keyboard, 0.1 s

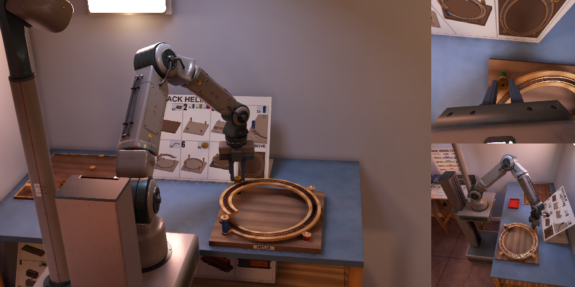R 25 958 1728, 0 100 0, 100 0 -2, 23. Base. Camera 1039, -2 44 90, 100 5 0

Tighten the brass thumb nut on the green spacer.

> w1 e11 x5
